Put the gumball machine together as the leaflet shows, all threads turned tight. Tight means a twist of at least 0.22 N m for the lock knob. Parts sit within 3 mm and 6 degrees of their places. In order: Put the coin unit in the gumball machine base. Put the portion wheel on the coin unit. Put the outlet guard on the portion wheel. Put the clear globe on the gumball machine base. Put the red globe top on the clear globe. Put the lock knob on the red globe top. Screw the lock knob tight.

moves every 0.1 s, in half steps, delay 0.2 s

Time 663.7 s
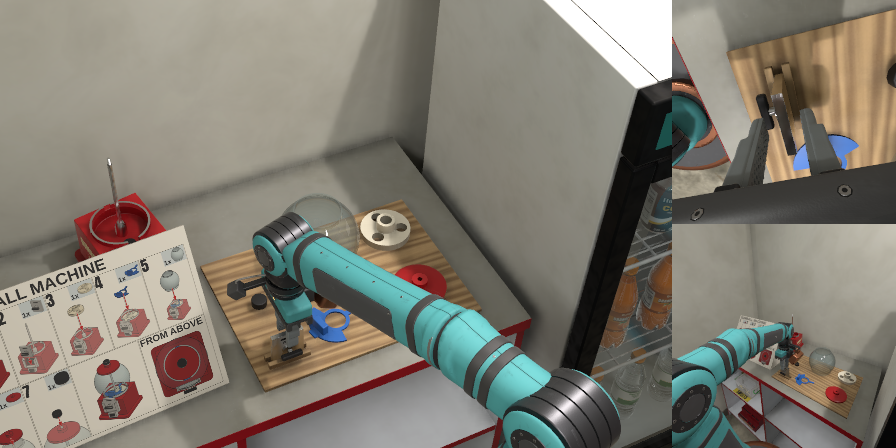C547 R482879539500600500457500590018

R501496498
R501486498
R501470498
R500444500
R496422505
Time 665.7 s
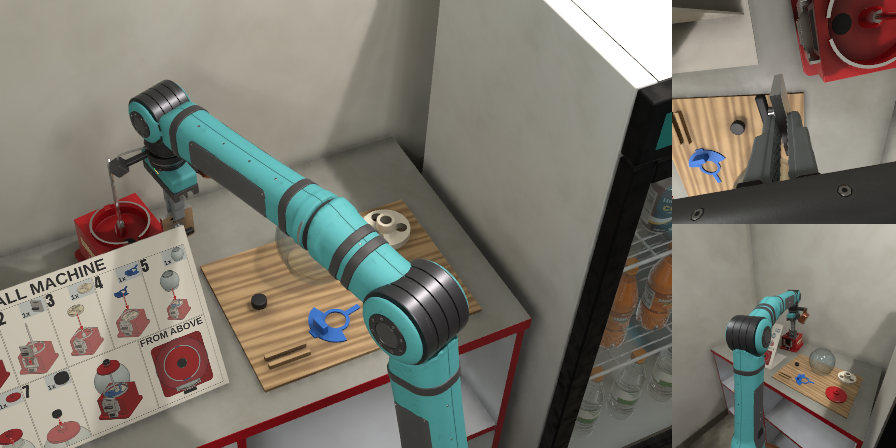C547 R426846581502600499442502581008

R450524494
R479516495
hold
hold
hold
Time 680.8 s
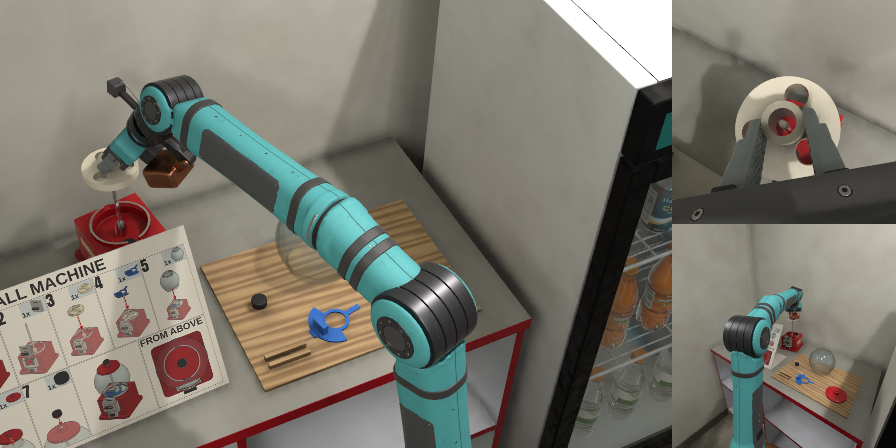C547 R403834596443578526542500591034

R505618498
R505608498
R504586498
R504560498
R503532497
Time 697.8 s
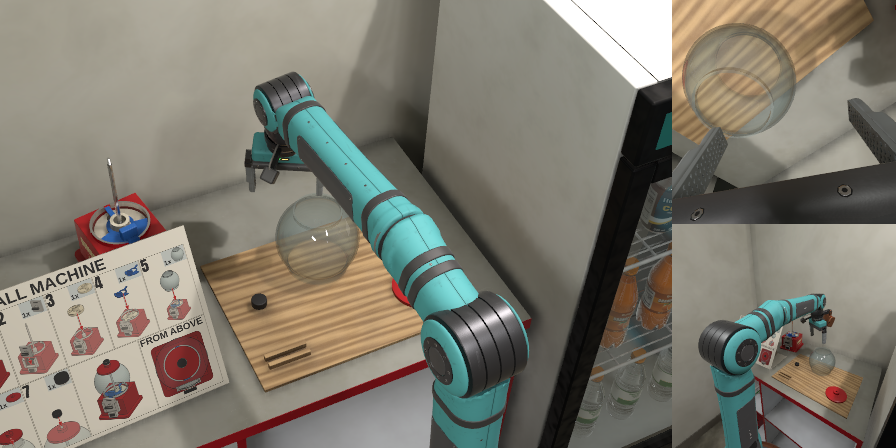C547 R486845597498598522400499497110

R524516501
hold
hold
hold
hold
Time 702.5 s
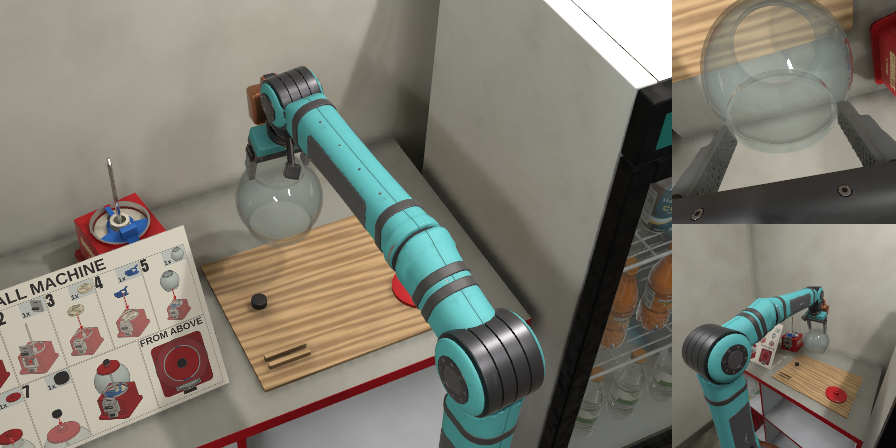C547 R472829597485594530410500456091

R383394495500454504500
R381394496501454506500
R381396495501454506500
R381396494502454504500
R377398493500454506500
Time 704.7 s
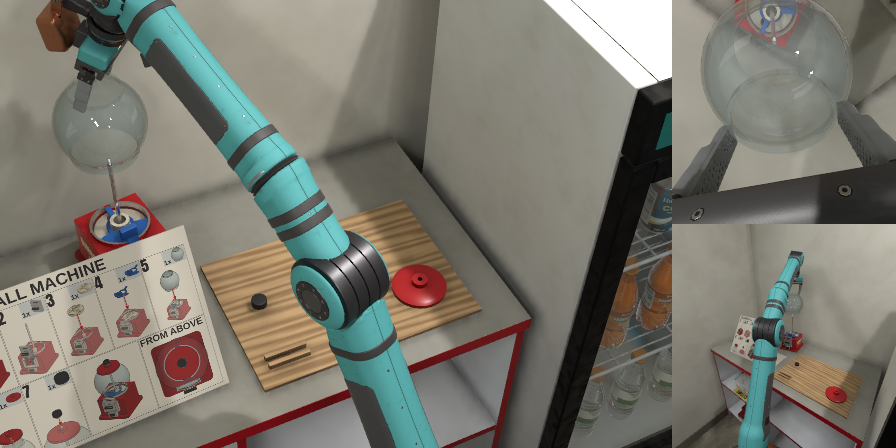C547 R401789596467594509474500403091

R504494499
hold
hold
R504496499
R504502499499500498500
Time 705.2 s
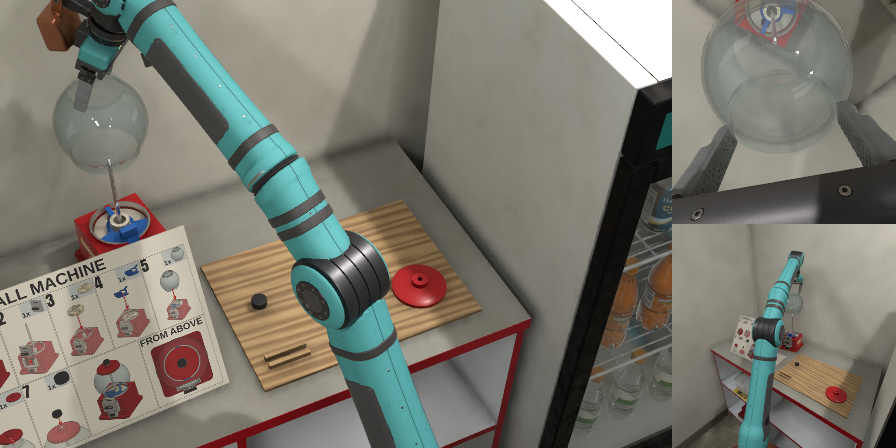C547 R402789596467594509474500403091

R506514498497500497500
R505536497
R505562497
R505586497
R504602499
R504612499
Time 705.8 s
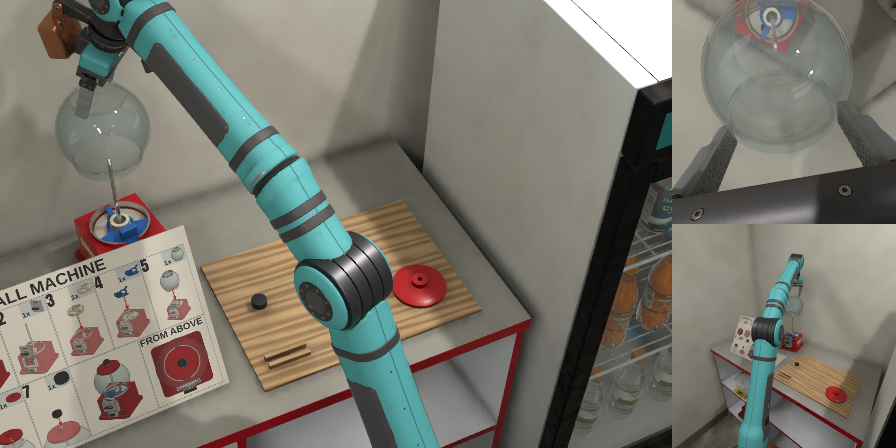C547 R402796596468594508474499403091

R504616499
R503612497
R505606497
R503590497
R504568499
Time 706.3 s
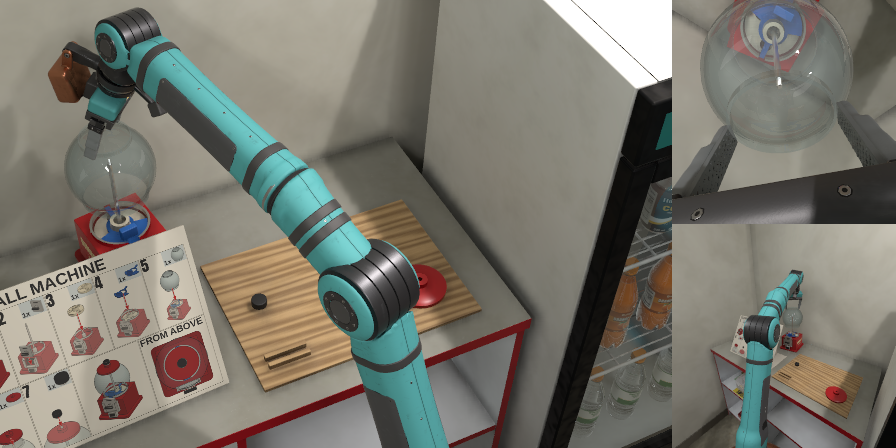C547 R402820596468594508474499403091

R504540499
hold
hold
hold
hold
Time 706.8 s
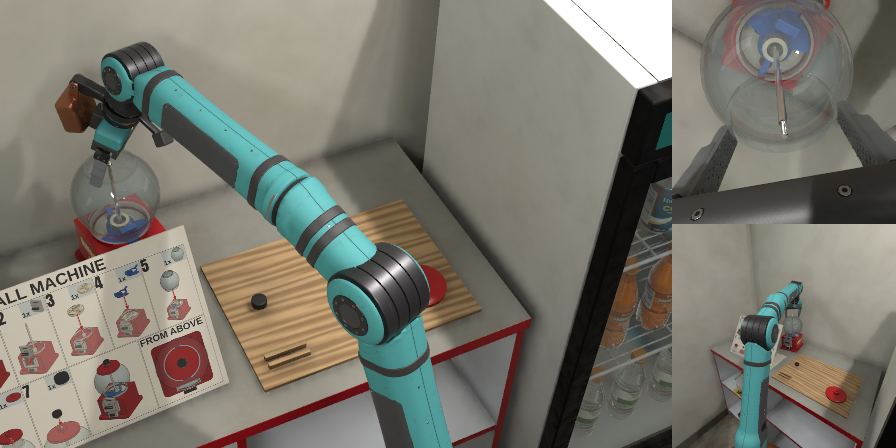C547 R402832596468594508474499403091

R501494498
R499494498502498501500
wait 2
R504500499
R504508499
R504512499
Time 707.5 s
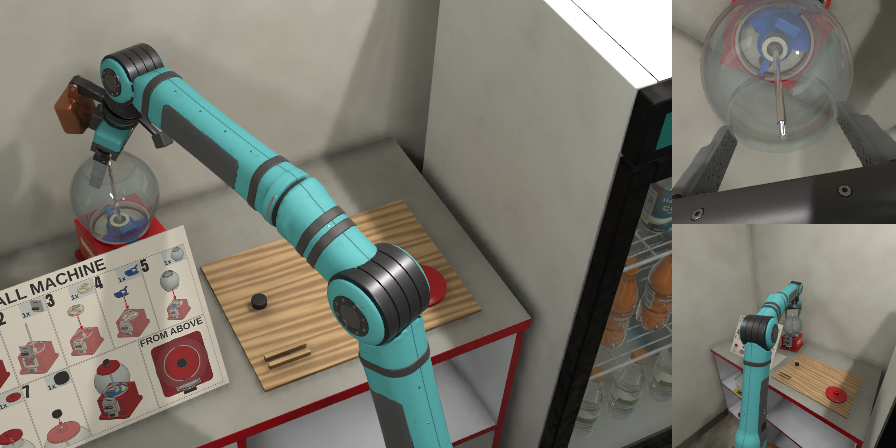C547 R402832596468594509475500403091

R504514499
hold
R503504497
hold
hold
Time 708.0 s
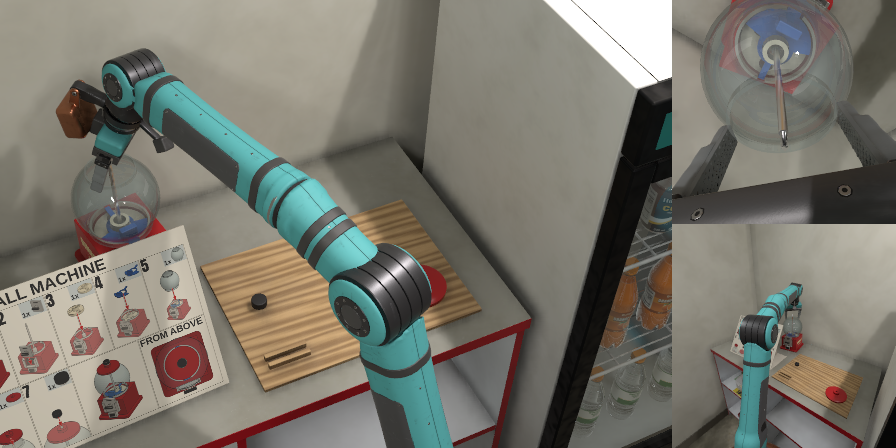C547 R402835596468594509475500403091

hold
R502484499
R502472499
R502462499
R504462499
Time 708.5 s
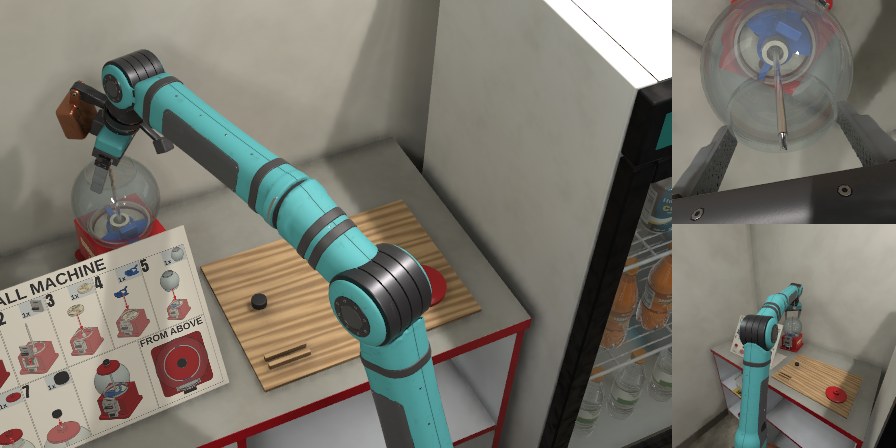C547 R402833596468594509475500403091

R504470499
hold
hold
hold
hold
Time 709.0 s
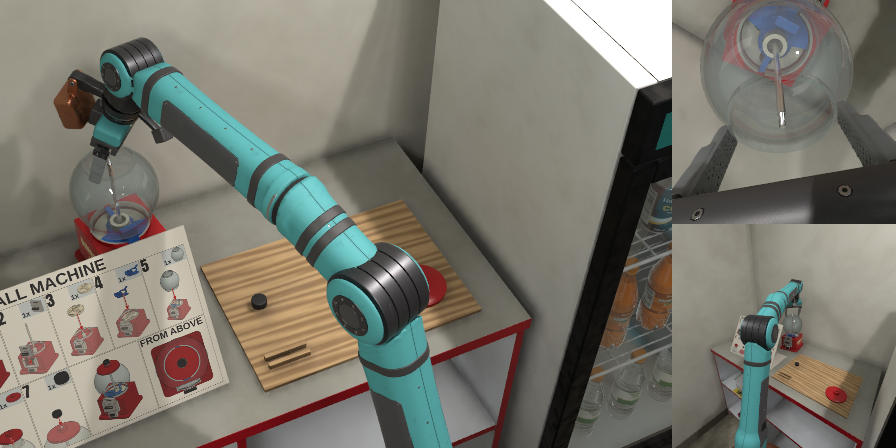C547 R402829596468594509475500403091

R504498499499500504500
R504502499500502506500
R506504498498502509500
R505504497500500508500
R503502497500500506500
R503500497
R504504499
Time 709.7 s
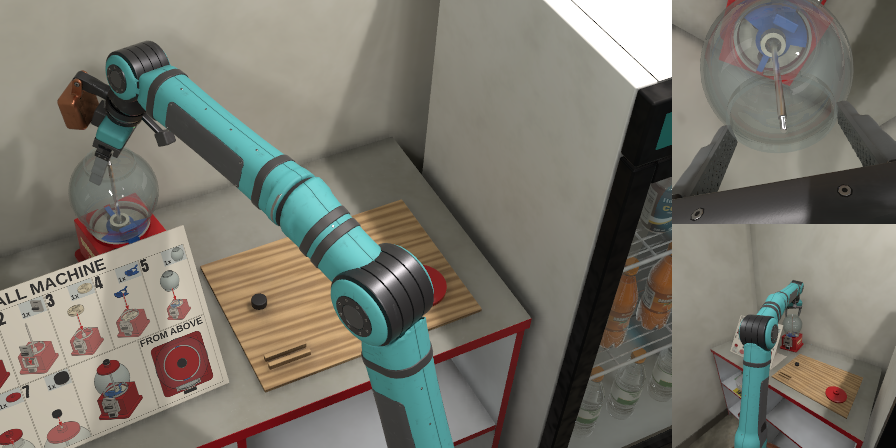C547 R402830596464593508474498403091

R502508499
R504512499
R503512497
R503508497
hold
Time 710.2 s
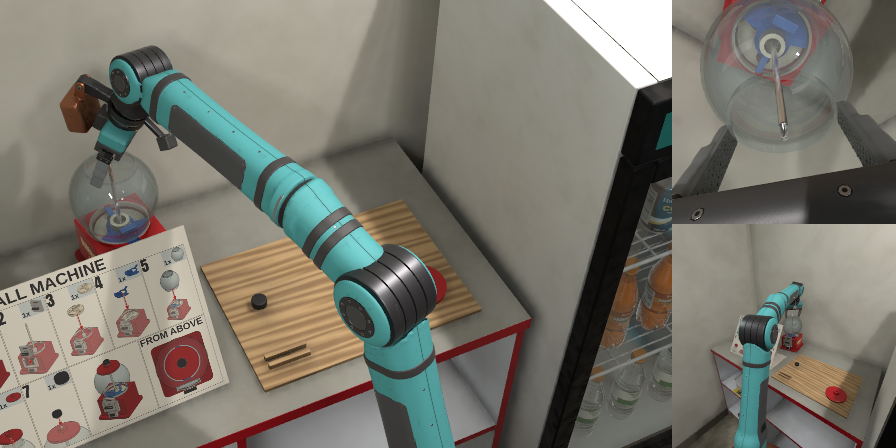C547 R402832596463592508474498403091

hold
hold
R502496499
R502488499
R502482499
R504476499
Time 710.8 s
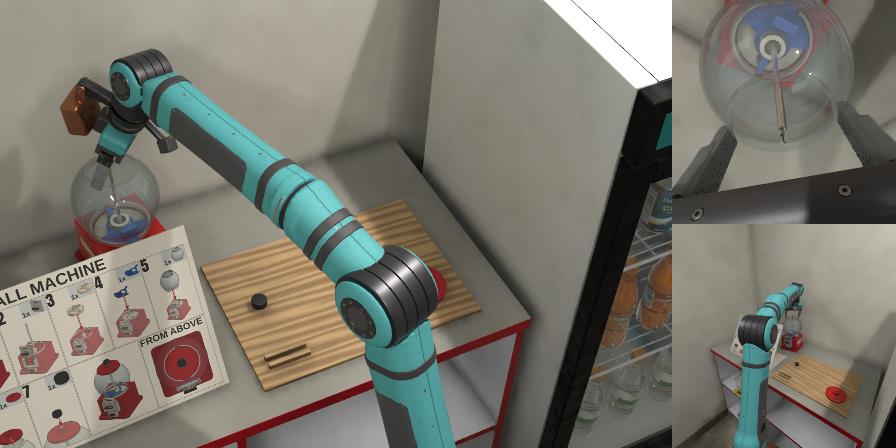C547 R402833596463593508474498403091

R504478499501500502500
R504486499
hold
hold
R501498498
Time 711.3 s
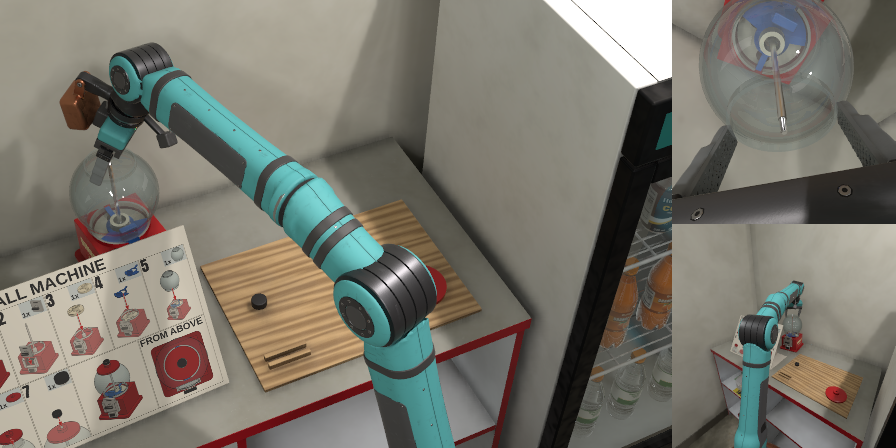C547 R402830596462592508474498403091

R499500498502500499500
R498500499
R498500499
R499498498502500499500
R501498498
R501502498
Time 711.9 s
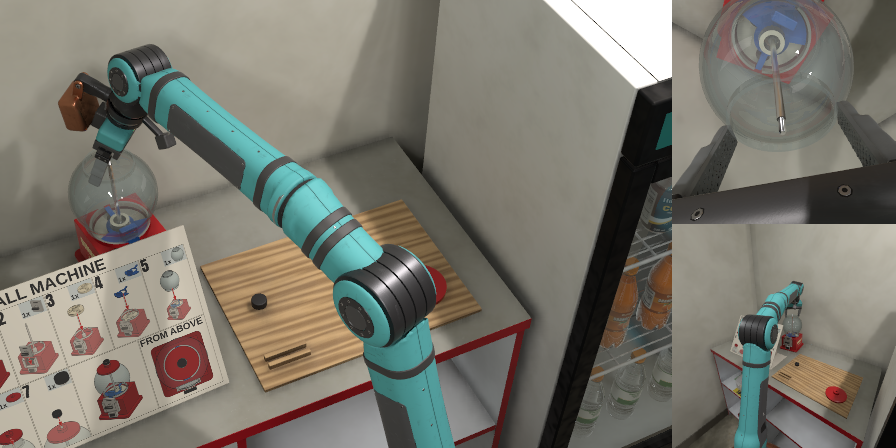C547 R401831596463592509474499403091

R502508499
R502514499
R504514499
R504508499
hold
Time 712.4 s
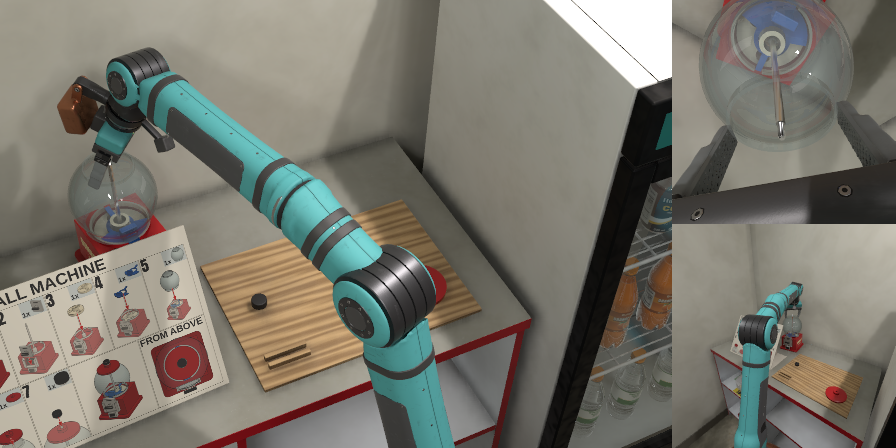C547 R401833596463592510474500403091

hold
R502500499
R502496499
R504494501
R506492500500500500500
hold
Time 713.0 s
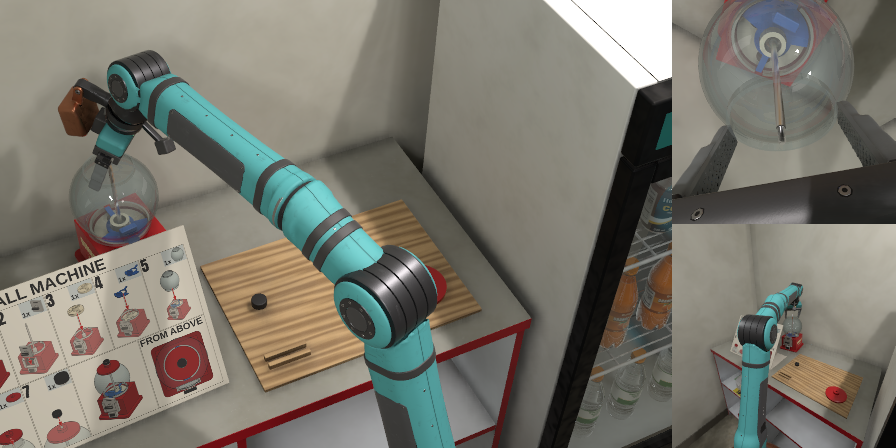C547 R401833596463592510474500403091

hold
R503492497
hold
hold
hold
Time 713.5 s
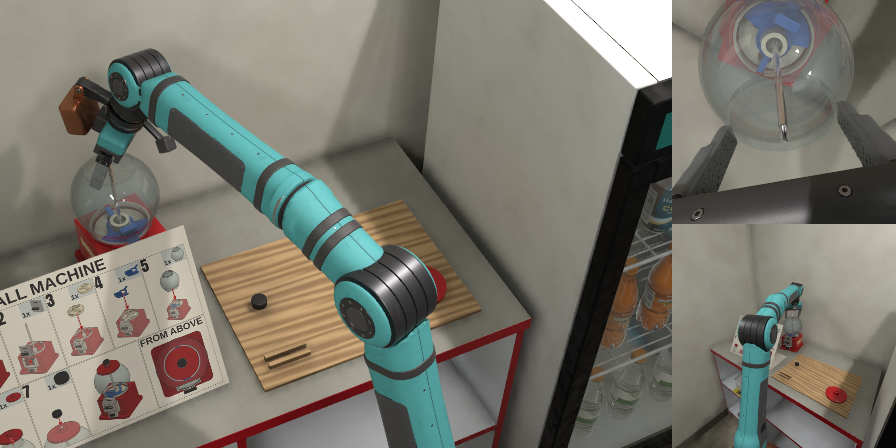C547 R402833596463592510474500403091

R502502499
R502508499
R502514499
R504514499
R504510499
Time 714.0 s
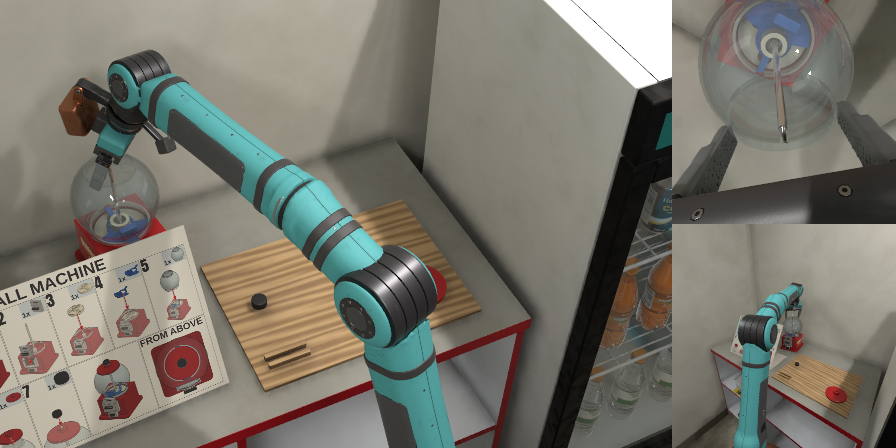C547 R401834596463592510474500403091

hold
hold
hold
R502498499500500500519
hold
hold
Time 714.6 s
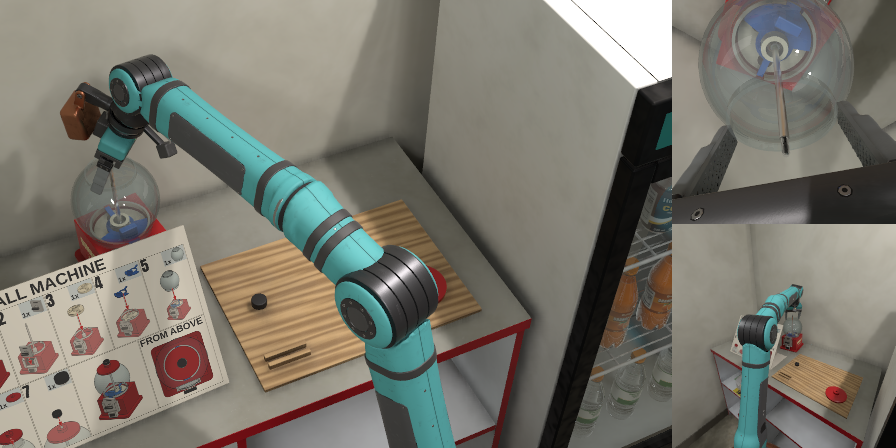C547 R402836596463592510474500403092

hold
R503490497
R503478497
R512468497500498500500
R528462495500496500500
R558472493499490498500
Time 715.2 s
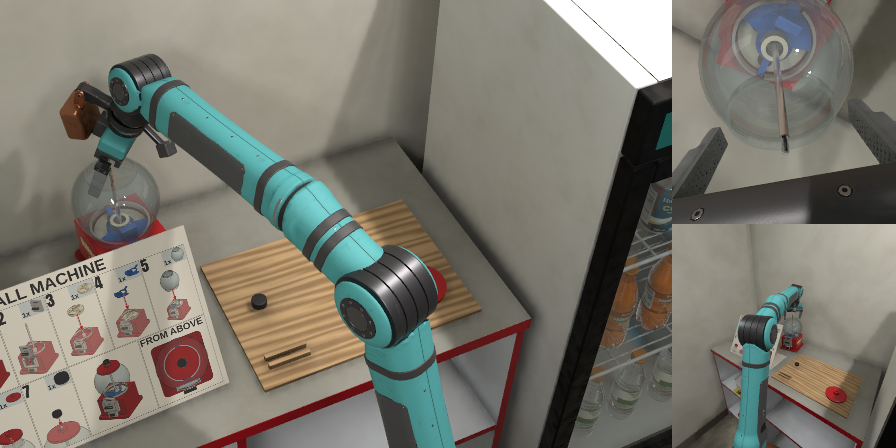C547 R401834596463592510474500403110

R594492488500482498500
R624516484499476496500
R643532482499472496500
R653542481499472494500
R657546479499470494500
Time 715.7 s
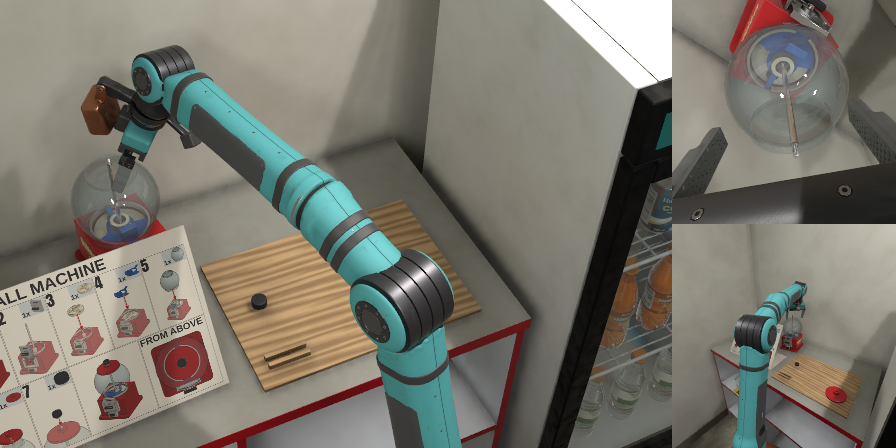C547 R417832594464593506485500401110

R659546480499470492500
R659546478500470492500
R658546479500470492494
R657546480500470492500
R658548481501470492500
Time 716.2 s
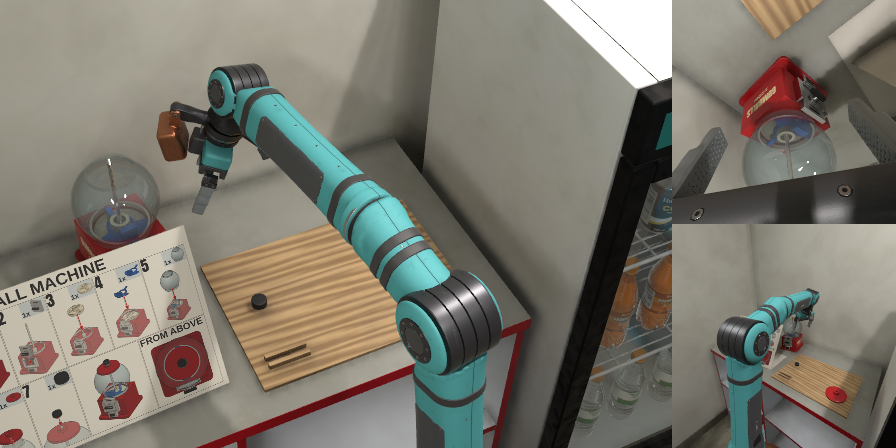C547 R449842590467594498506500400110

R658548482501470492494
R658550480501472492500
R658550481502472492494
R658550481502470492500
R658550483502470492494
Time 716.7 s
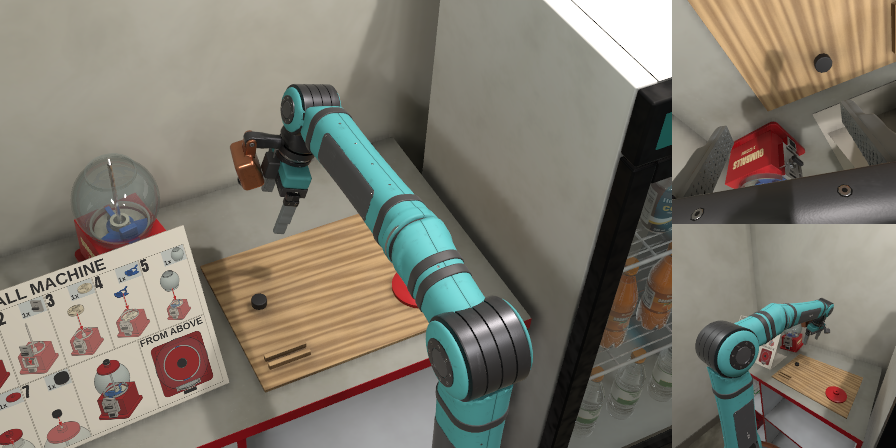C547 R481853587472596492527500404092

R657550481503470492500
R658550482503470493494
R658552481503470493500
R657552483502470492494
R648552485502472492500
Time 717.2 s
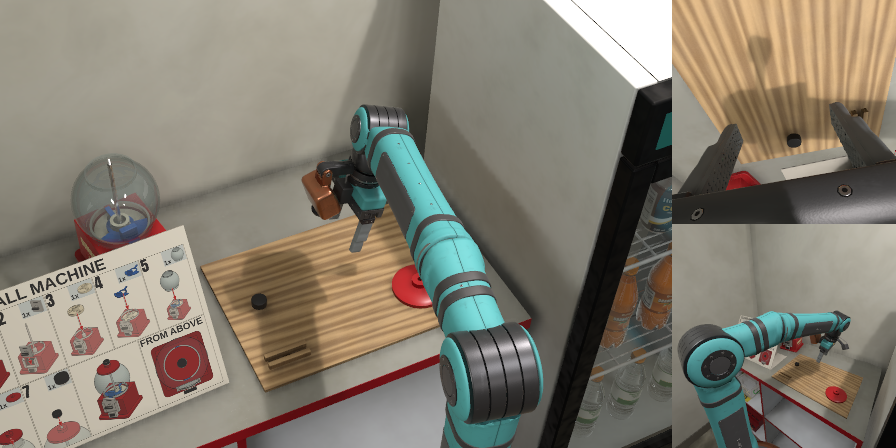C547 R513863583477597489547501412080

R633552486501476494494
R602548489502482494500
R568544492501488496494
R535530497
R515518497501496498494
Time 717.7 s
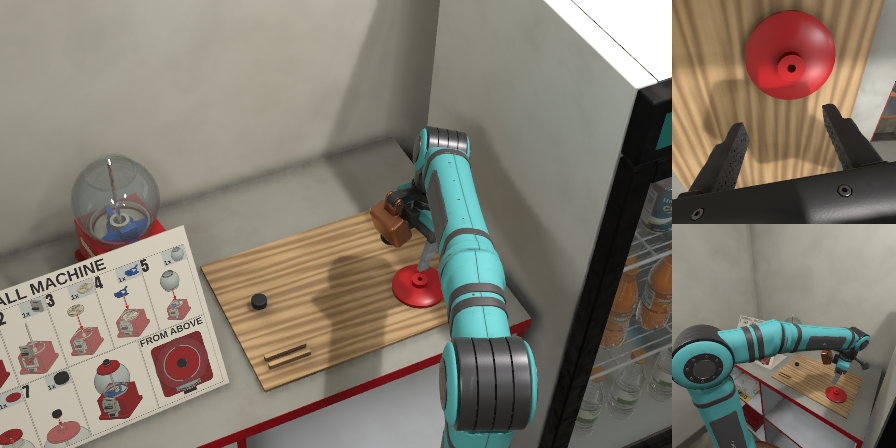C547 R540874580482598487562500421062

hold
R501500498501500498496
hold
hold
R500508500
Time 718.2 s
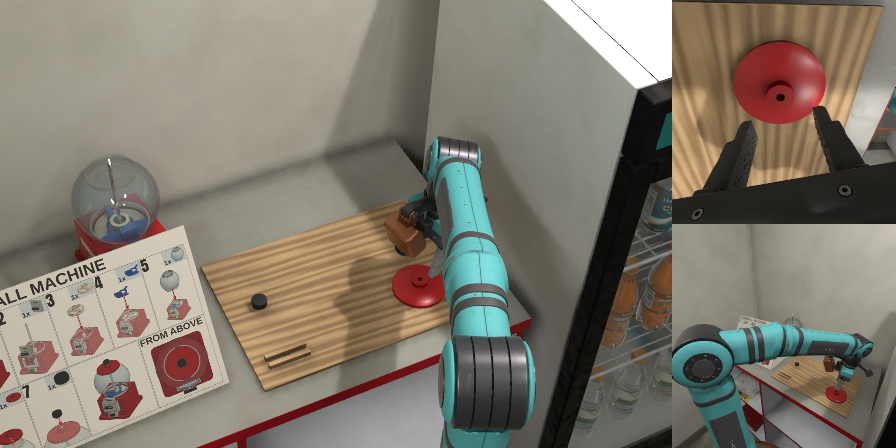C547 R543878580484598487564500423052

R498522499
R498542499
R498556499
R498556499
R498544499
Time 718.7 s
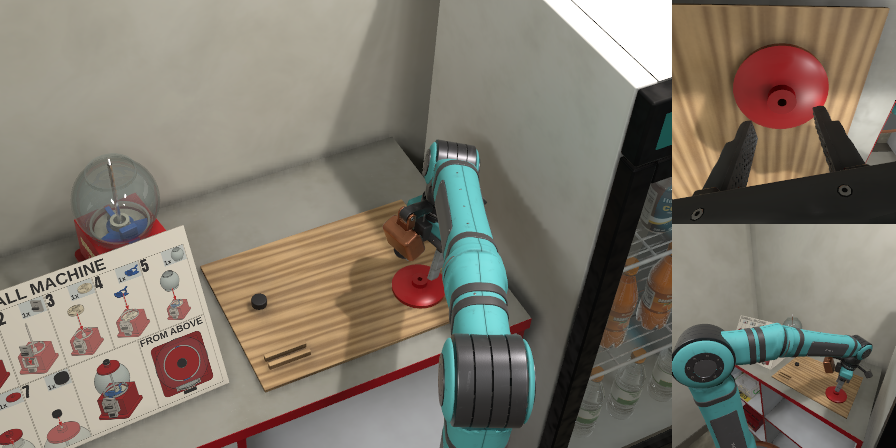C547 R543882580484598487563500423052

R500526497
hold
hold
hold
hold
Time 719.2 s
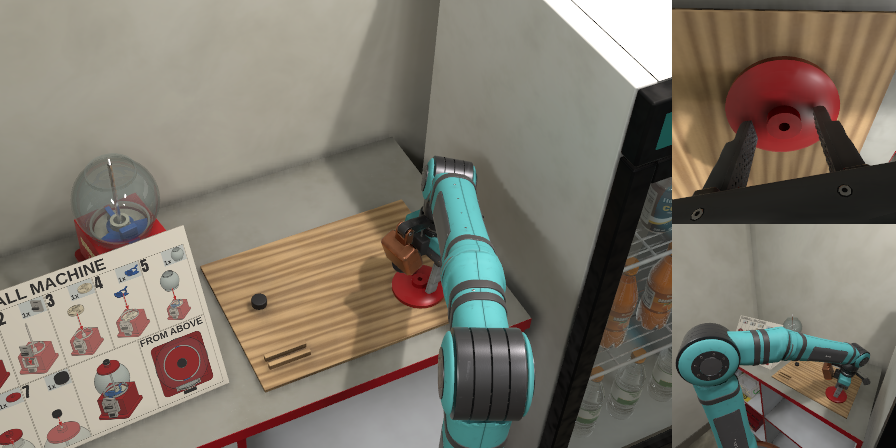C547 R543890580484598487563500423052

hold
hold
R497500497
hold
hold
R498498499
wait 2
R500498497500500500460
R500498497500500500460
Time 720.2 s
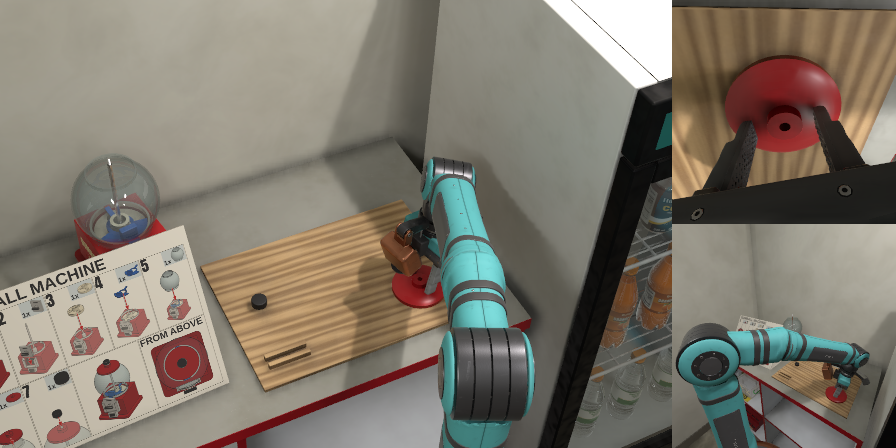C547 R543890580484598487563500423052

R500498497500500500460
R501498498500500500469
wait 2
R498492499
R498480499
R494460498
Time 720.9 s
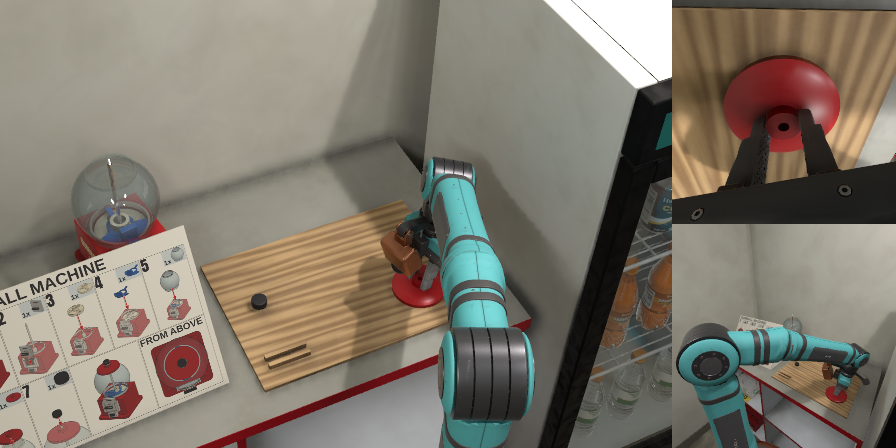C547 R543890580484598487563500423027

R487436500
R462420502
R427414507500498500500
R394414509
R375420511500496503500
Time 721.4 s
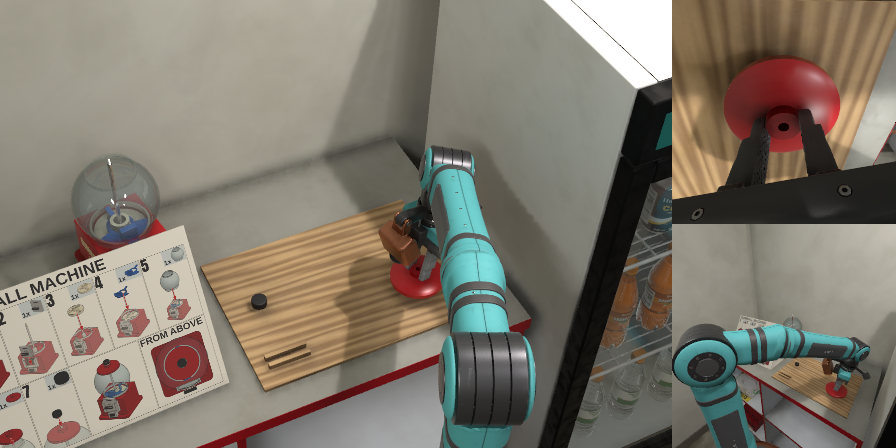C547 R539880580484598487563500423027

R365422513
R362426512
R361426513499498504500
R361424513
R359424514500498506500
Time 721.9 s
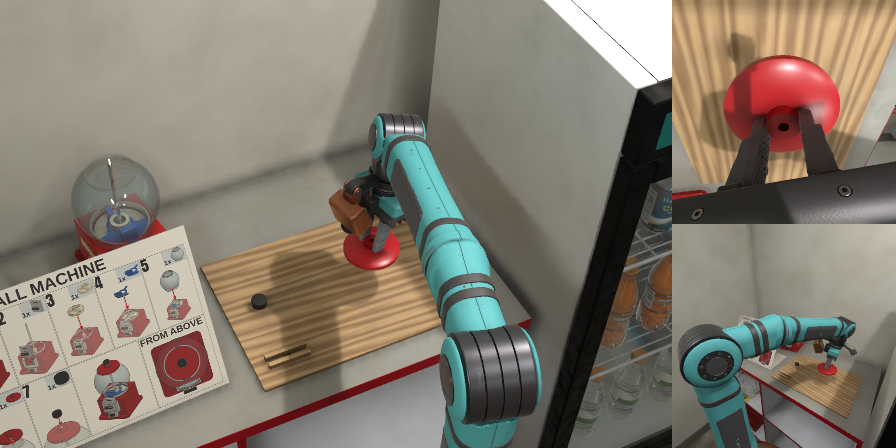C547 R514864583484598486565500424027

R359426514500498506500
R359426513500496506500
R359428513
R358428514
R358428513500498506500
